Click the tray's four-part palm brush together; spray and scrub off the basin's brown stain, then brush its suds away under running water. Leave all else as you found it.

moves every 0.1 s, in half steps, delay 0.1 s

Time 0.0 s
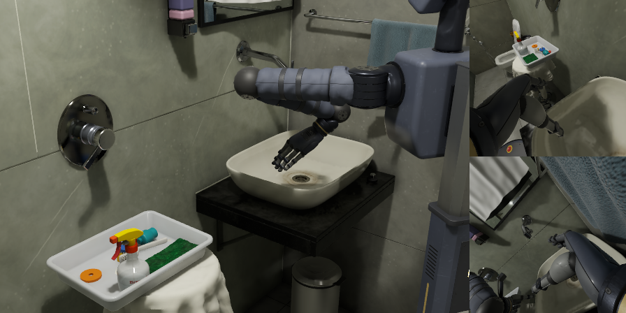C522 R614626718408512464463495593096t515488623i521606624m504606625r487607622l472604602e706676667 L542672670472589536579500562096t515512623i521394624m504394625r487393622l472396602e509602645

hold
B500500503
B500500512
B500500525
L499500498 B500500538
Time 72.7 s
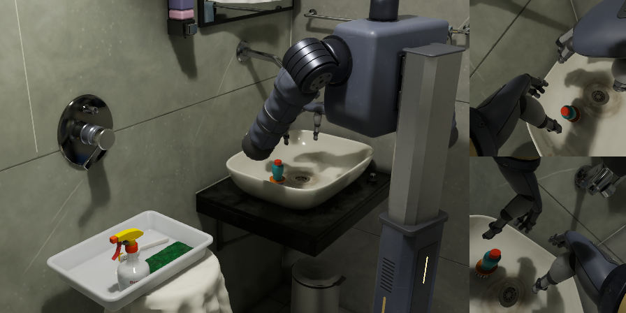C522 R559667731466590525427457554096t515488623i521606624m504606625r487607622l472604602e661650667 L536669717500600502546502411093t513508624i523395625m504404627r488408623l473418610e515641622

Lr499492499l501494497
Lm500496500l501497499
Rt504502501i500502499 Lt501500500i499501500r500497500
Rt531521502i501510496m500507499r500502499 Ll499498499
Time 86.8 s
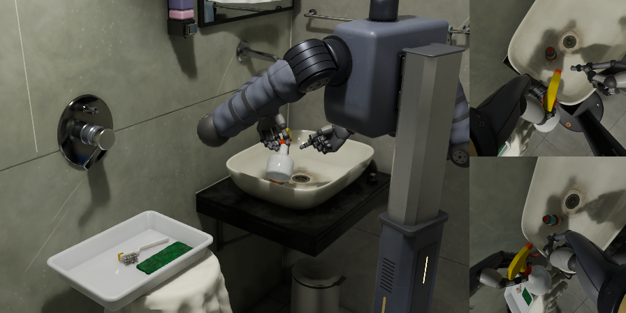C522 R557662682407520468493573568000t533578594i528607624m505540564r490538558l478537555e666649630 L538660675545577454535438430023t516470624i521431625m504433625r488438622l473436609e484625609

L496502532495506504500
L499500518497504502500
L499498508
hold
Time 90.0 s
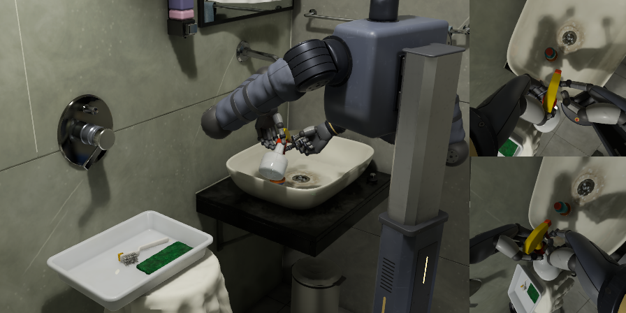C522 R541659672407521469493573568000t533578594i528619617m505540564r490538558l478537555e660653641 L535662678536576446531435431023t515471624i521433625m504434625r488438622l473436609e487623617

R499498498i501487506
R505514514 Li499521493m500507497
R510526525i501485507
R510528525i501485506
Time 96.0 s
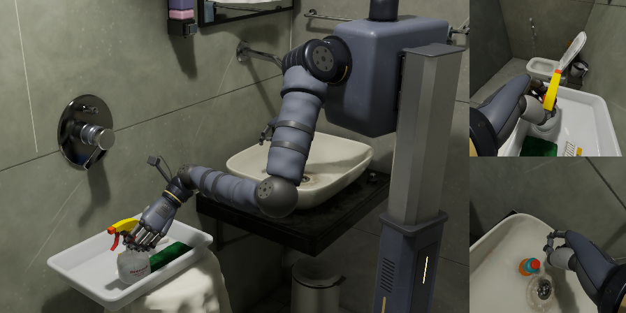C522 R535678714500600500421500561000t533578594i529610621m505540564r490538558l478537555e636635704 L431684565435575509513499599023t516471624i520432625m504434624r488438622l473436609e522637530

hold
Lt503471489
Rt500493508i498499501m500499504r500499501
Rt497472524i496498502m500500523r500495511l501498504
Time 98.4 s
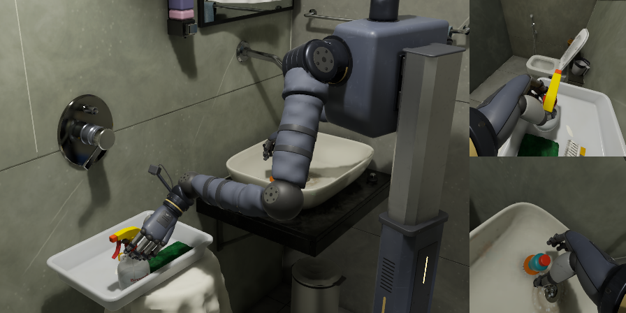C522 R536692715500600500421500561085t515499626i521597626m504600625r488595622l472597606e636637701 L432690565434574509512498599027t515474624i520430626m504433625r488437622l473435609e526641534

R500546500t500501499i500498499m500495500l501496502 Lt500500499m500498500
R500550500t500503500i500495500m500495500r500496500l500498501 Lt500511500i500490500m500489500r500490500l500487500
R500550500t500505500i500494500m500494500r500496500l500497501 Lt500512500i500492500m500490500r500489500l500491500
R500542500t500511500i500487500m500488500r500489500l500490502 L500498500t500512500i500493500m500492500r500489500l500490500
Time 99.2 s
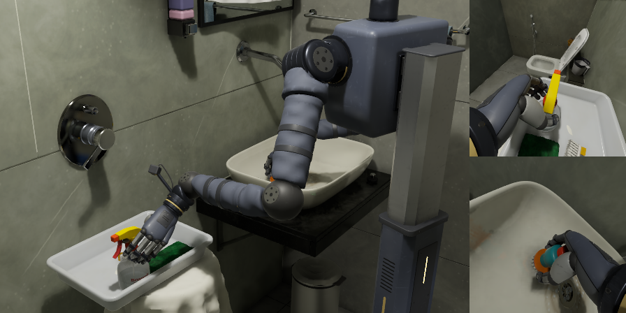C522 R536709715500600500421500561053t515511625i521578625m504579626r488577622l472578609e634642695 L432690564434575509512498599054t515488624i520419625m504419625r488419622l473418609e526641534

R500500500t500509499i500497499m500501499 L547500493t500500501i501500500m500500501r500499500l500498500
Rt501518498i500494499m500500499 L560492491501500504500t500504500i500496500m500496500r500496500l501498500e561500485
Rt501520497i499491499m500496499 L566482492501500512500t500501500i499500500m500499500r500499500l500497500e586508496
Rt502520497i499486499m500492499 L561478492502500516500t500506500i499494500m500494500r500494500l500494499e589506500
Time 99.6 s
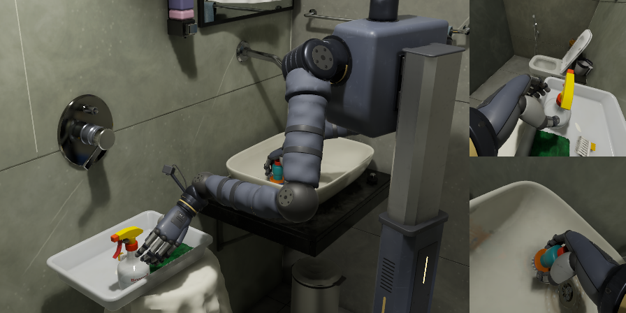C522 R536709715500600500421500561051t515514624i521579625m504580625r488575622l472577609e634642695 L442689563432573510512498599060t515491624i521415625m504416625r488415622l473414609e534640531

Ri499485498m500491499r500496500l500496500 L551478492502500516500t500501500i500499500m500499500r500499500l500498500e577502501
L535482494502500513500t500505500i500495500m500495500r500495500l500498499e557498503
Rt501520497 L522488496501500509500r500496500l500498499
L510494497i500497500
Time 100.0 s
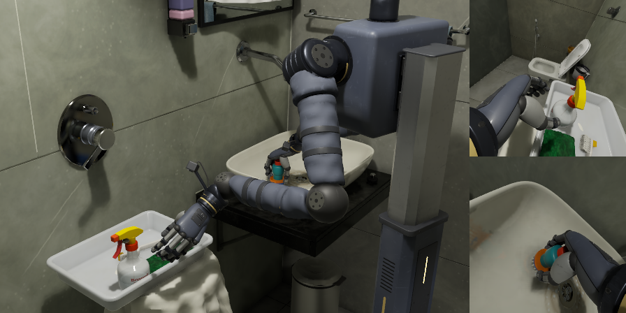C522 R536709715500600500421500561050t516514624i521578626m504579626r488572622l472574609e634642695 L452684562426566511512498599066t515494625i521413625m504412625r488412622l473410609e551641532

L504500499500500503500l501500500
hold
L498500501l500501501
hold
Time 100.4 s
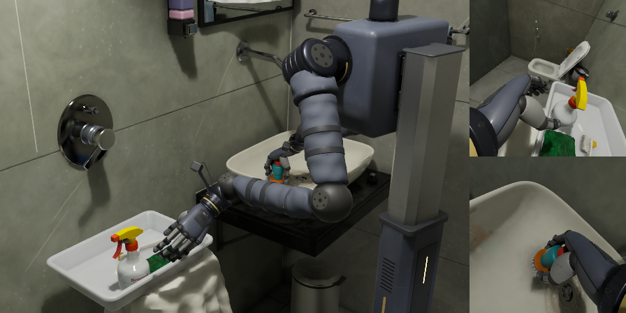C522 R536709715500600500421500561050t516514625i521578626m504579626r488571622l472573609e634642695 L453684561424564511512498599072t515497624i521410625m504410625r488409622l473409608e553640532

Ll499498500
hold
Lt500502500i499497500m500507499r500502500
Lt500507500i497492500m500526489r500521495l501508502
Lt500512499i496488499m501539471r501541479l505535497
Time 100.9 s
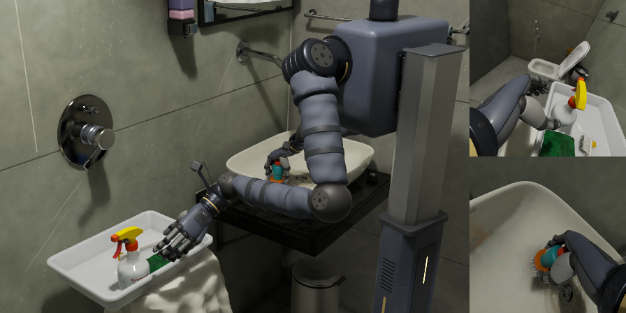C522 R536709715500600500421500561050t515514625i521578626m504579626r488571622l472573609e634642695 L453684562424564511512498599072t515498625i520408626m504415624r488411622l473409609e553640532

Lt500512498i496489498m502535460r502545456l507551475
Lt500508499m502518464r502527455l504538452
Lr501508473l501513458
Lm500501492l499499478
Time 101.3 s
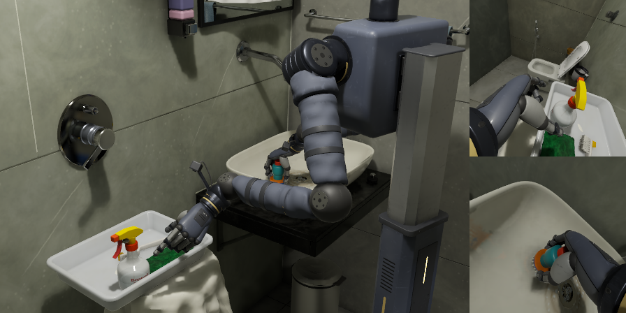C522 R536709715500600500421500561050t515514625i521578626m504579626r488571622l472573609e634642695 L453684562424564511512498599071t515511623i516395624m506455583r489460579l479463582e553641532

Lm500501497r500500498l500499495
Rt500520497m501492498 Lr500500498l501500498
Lm500500499r500500498
Lr500500498
Lr500500498l500499499
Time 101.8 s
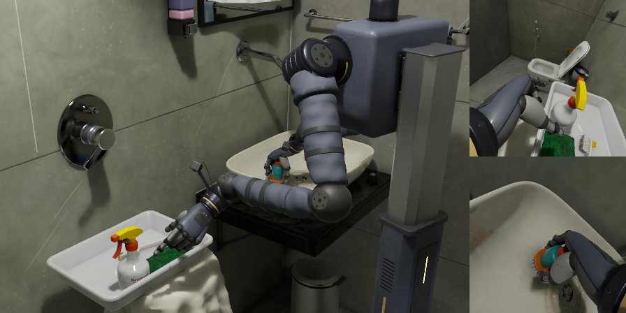C522 R536709715500600500421500561050t515514625i521578626m504579626r488571622l472573609e634642695 L453684562424564511512498599071t515512623i516395624m506457574r490460569l479462560e553640532

hold
Lr500500498
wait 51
R517502485 L508498524500512500500t500499500
R534502472 L518496551499528498500t500498501i499502501
R551502468e550500493 L527490577497542500500e498480474
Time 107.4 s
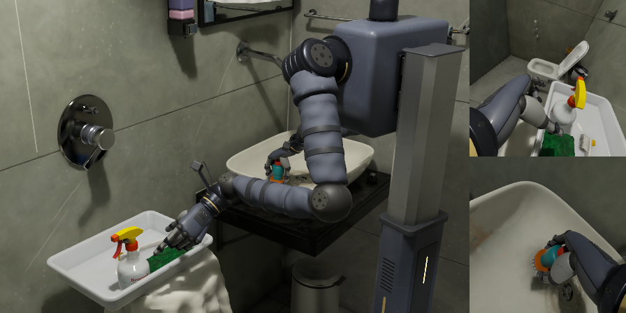C522 R537709714500600500421500561050t515514625i521578626m504579626r488571622l472573609e636642695 L453684564425564513516498599071t515512623i516395624m506456574r490460566l479461559e553640531

R560502471e556496496 L532488595497552500500t500497501i500504501e486476468
R564502478 L533490602497558500500e479476468
R563502488 L531490604496558498500t500497501i500502501e470480472
R566502499r500497499 L531490606496558498500i500501500e459482478
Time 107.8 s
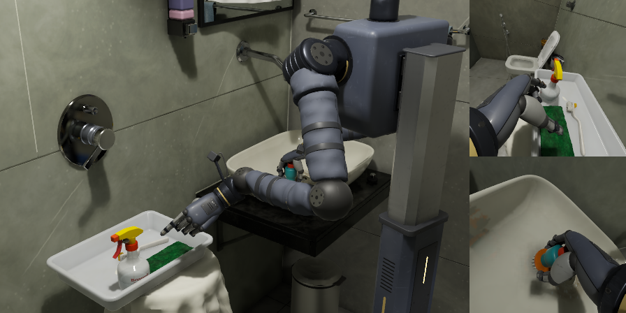C522 R549709708499600500421499561050t515514625i521578626m504579626r488571622l472573609e647642694 L460682584434565537550500587066t515509624i515399625m506456574r490460566l479461559e551636526

R566502509 L531488606497560500500t500496500i500503500e448484483
R563502518 L529488608497560500500t500494502i500508502r500499499e439488488
R560502525 L529490608497558500500t500499499i500503500r500499500e428490496
R556502536 L527490609497558500500t500497501i500505501e416492504
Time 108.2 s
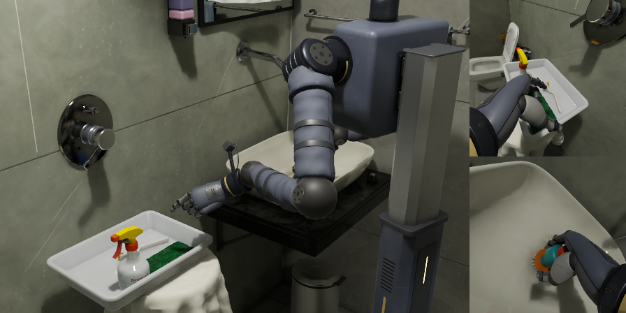C522 R563709709499600500421499561050t515514625i521578626m504579625r488570621l472573609e660638694 L467679608456567560582502557060t515504625i515403626m506456574r490460566l479461559e541633522

R549502543 L527490609496558498500t500488501i500513501m500500497r500500498l500500498e406492514
R542502551 L527488609496558498500t500498499i500500499m500500501r500501500l500501500e399492524
R536500556t502521497r500499500 L527486609497558500500t500503498i500498498m500500501r500500501l500500501e394490535
R525500561 L527482609497556500500t500504498r500500501e397490545
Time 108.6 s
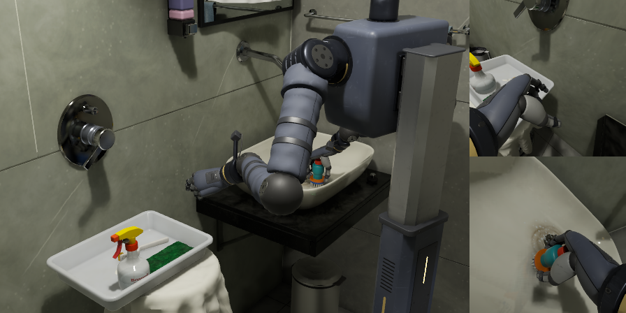C522 R573709718499600500421499561050t515514625i521578626m504579625r488570621l472573609e668631697 L474677632485569570598503518046t515496626i515413627m506456573r490460565l478461558e522632525

R515502565 L529476605496552501500t500496500i500506500l501500500e401488555
R507502567 L533468600496548501500t500484501i500516501m500500497r500500497l501500497e410488560
R501500566 L535460596498542501500t500498500i500503500m501500500r500499500l501500500e424492565
R492500563 L537450592500538503500t500501500i500495500m500500501r500500501l500500501
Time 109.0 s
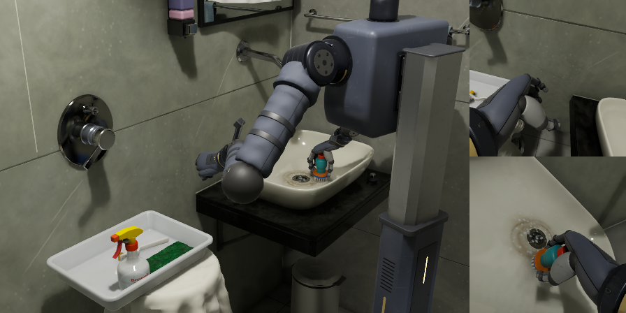C522 R577709730500600500421500561050t516513625i521578626m504579625r488570621l472573609e668626702 L481673652509571570599503483048t515497625i515412625m506456574r490460566l479461559e501630536

R480500561 L541440587500534503500t500503499i500494499
R468500555 L544430581501528504500i500499500
R457500546t500521496r500501500 L548424576502524506500t500498500i500502500
R447500536 L552418571502520506500t500497500i500504500e474510583
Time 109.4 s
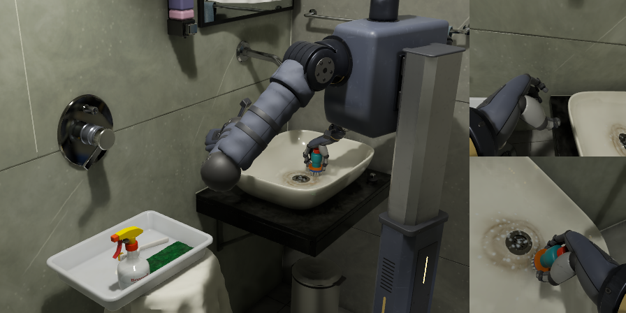C522 R573709745500600500421500561050t516513625i521578626m504578625r488570621l472573609e661624707 L492660673527572564589506456045t515494624i515413625m506456574r490460566l479461560e490630551

R440500526 L555412569504516505500t500491500i500510500m500500498r500500498l500500498e479510590
R437500512r500498500 L555410566505514506500t500498500i500503500m500501500r500500499l501500500
R437500499 L555410566503516508500t500489499i501511499m500500498r500499498l500500499
R438500486 L555410566503516508500t499500500i500498500m500500501r500500501l500500501
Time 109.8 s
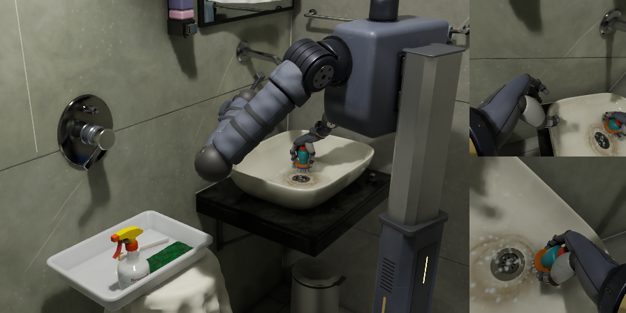C522 R561709751500600500421500561050t515513624i521578626m504579625r488570621l472573609e648626710 L503642688531572562583511445035t515488624i515420625m506457573r490460565l479461559e485633570

R440500475t501521497r500501500 L555410566505514506500t500499500i500498500
R446502463 L554410567504514505500t500502500e498478616
R453502455 L554410567502516506500i500501500
R464500447r500498500 L554410564503516508500t500495500i500506500m500500499r500500499l500500499
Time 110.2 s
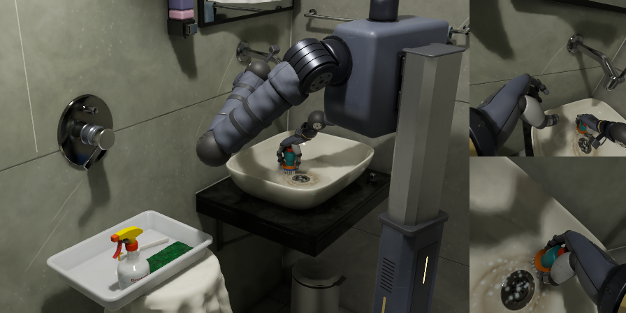C522 R548709745500600500421500561050t515513624i521578626m504579625r487571621l472573609e638630708 L515623703534573559575517436033t515486624i515420625m506457574r490460566l478461560e485631595

R472502441 L556410563503514508500t500497500i500503500m501500500r500499500l501500500
R484502437e499516486 L555410566505514506500t500494500i500505500m500500499
R495502435r500501500 L555412566505514506500t501488498i501511498m500500497r500500497l500500498
R508502437 L552428561502514506500t500498500i500502500m499500500r500501500l499500500
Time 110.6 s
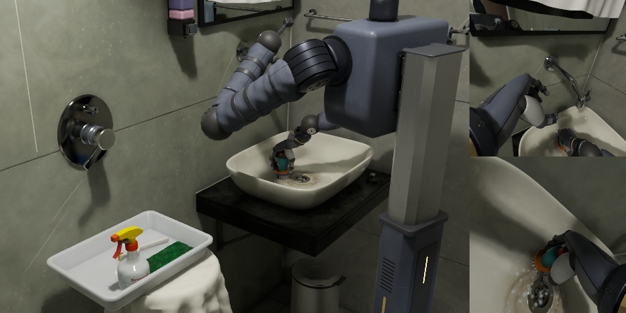C522 R541709733500600500421499561050t515513624i521578626m504579625r487570622l472573609e636634704 L527603717537573557566522429027t515482624i515424625m507457574r490459566l479461559e487622619

R518502437499500498500 L548448556502512506500t500494499i500506499m500500499r500500499l500500499e524452567
R533502444t502521497r500499500 L539484551t499503501i499497501m500500502r500500502l501500501e523476542
R545502450 L532516544503502500500e525500524
R555502463 L525532534t500502501i500498501l500500501
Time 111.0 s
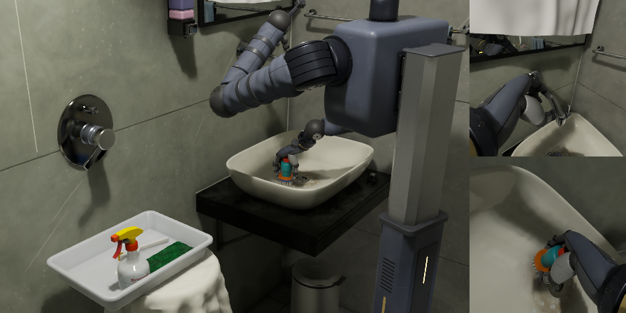C522 R544709721500600500421500561050t515513624i521578626m504579625r487571622l472573609e642637700 L537592728538574555559525424017t515476624i516431625m506457572r490460565l478461558e493612634

R561502475 L518532524t500499500
R566502489 L512524516t500499500
R567502501 L507514510
R565502515 L502506503
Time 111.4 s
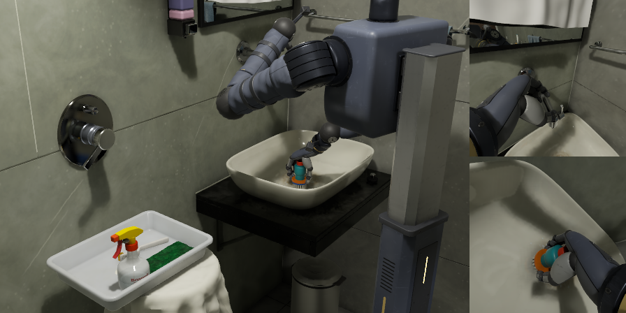C522 R557709714500600500421500561050t515513624i521578626m504578625r487570622l472573609e654636698 L542599735539574555559526424020t515477624i515428626m506457574r490460566l479461559e497615636

R562500527
R557502538e539466513 L500500500
R549502546e530466518
R539500553e519470519
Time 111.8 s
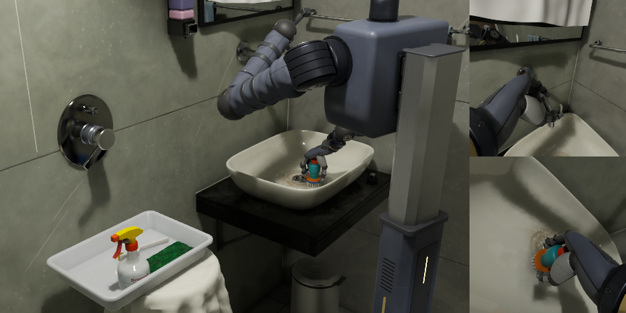C522 R570709719500600500421500561050t515513624i521578626m504578625r487570622l472573609e665631700 L542599736539574555559526424020t515477624i516428626m506457574r490460566l478461559e497615636

R530500558e509474519
R516500563e498478521
R505500565e486484522
R494500566e475490523
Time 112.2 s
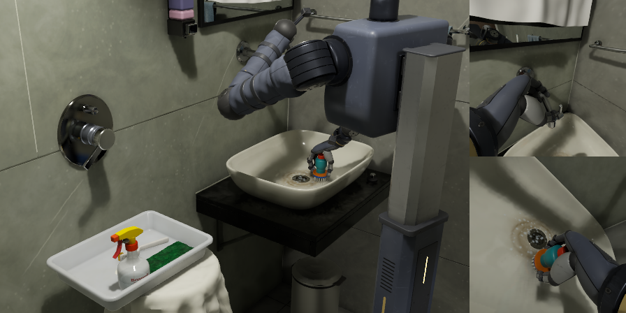C522 R577709731500600500421500561050t516512624i521577625m504578625r487570622l472573609e667625704 L542599736539574555559526424020t515477624i516428626m506457574r490460566l478461559e497615636

R480502564t499524496m501496499e465494523
R472500553e461498521
R469500540e461500518
R478500521t503522497m500494499
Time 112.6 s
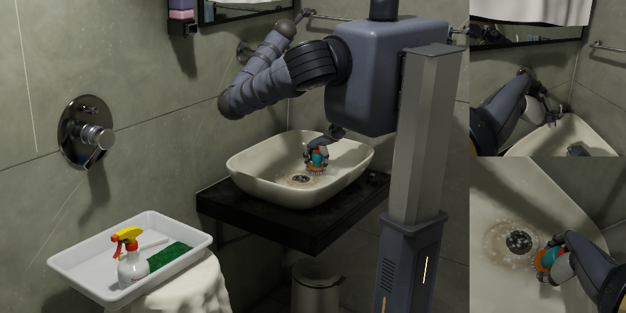C522 R573709745500600500421500561050t514512624i521577625m505578625r487570622l472573609e661623709 L542599736539574555559526424020t515477624i516428626m506457574r490460566l478461559e497615636

R492500506
hold
hold
hold
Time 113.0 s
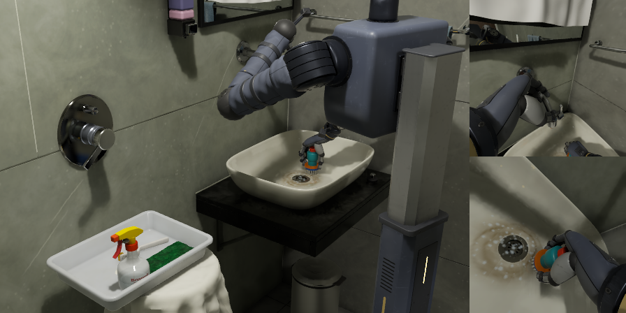C522 R571709747500600500421500561050t515513624i521577625m504578625r487570622l472573609e657623710 L542599736539574555559526424020t515477624i516428626m506457574r490460566l478461559e497615636

R514502482
R530504463
R530504446
R523504436
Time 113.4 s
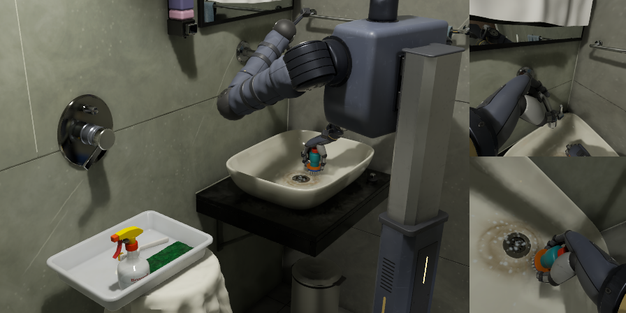C522 R573709744500600500421500561050t515513624i521577625m504578625r487570622l472573609e661623708 L542599736539574555559526424020t515477624i516428626m506457574r490460566l478461559e497615636

R508504430
R497504428
R482504431
R470504435
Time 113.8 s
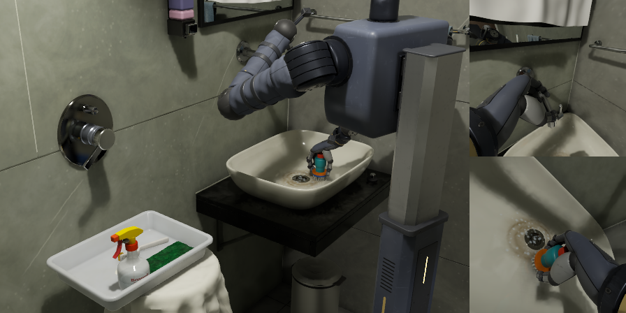C522 R576709732500600500421500561050t515513625i521578625m504579625r487570622l472573609e667626703 L542599736539574555559526424020t515477624i516428626m506457574r490460566l478461559e497615636

R458504442
R445510441e461532487
R438508459t503520497r501497499e451530491
R433508472500500500500e445530493
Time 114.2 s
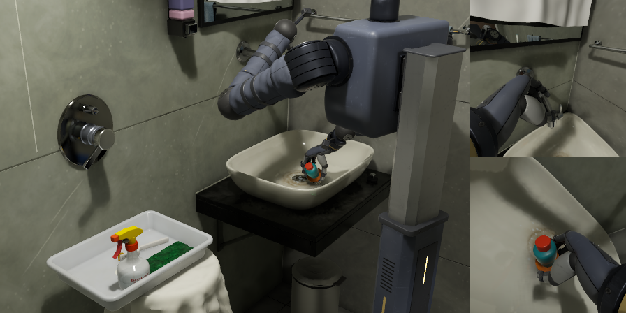C522 R568709718500600501421500561048t515514624i520577625m504577625r487571622l472573609e663632699 L543599736539574555559526424020t515477624i516428626m506457574r490460566l478461559e497615636

R432508488
R431506503
R434506518
R439506532
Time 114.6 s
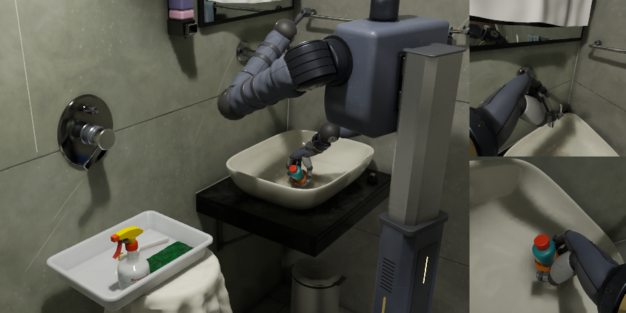C522 R554709716500600501421500561048t516514625i520577625m505576625r488570621l472573609e651637699 L542599736539574555559526424020t515477624i516428626m506457574r490460566l478461559e497615636

R450506546
R461506558
R477506566
R492506570t500521497m500497500r500498500
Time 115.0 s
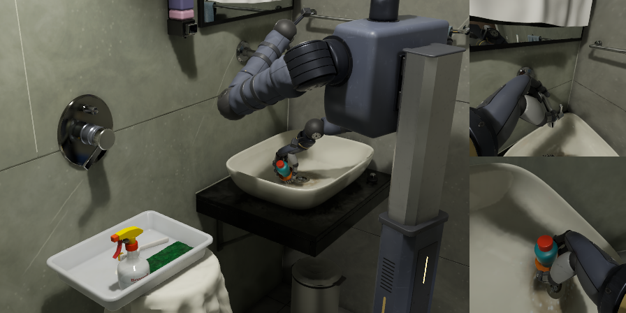C522 R544709723500600501421500561048t516514625i520577625m505576625r488570621l472573609e639637701 L542599736539574555559526424020t515477624i516428626m506457574r490460566l478461559e497615636

R507506571
R521506569e499476526
R534506564
R544504557t499520497m501495499r500499500
